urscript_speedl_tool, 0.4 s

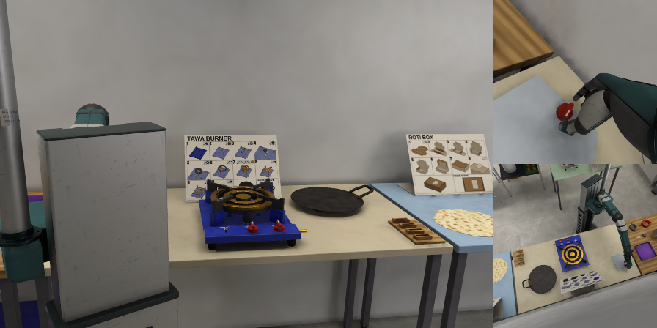R -602 603 1719, 0 100 -1, -28 1 96, 34, tips 15 13 125, 15 81 125, 6 43 74. Base. Camera 1464, 1 26 97, 100 -3 0

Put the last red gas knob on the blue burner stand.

speedl(in_tool([0.001, 0.001, 0.032, -0.01, 0.00, 0.00]), a=5)
rq_move(165)
set_thumb([0.000, 0.000, 0.000])
set_index([0.000, 0.000, 0.000])
set_middle([0.000, 0.000, 0.000])
set_base([0.000, 0.000, 0.000])
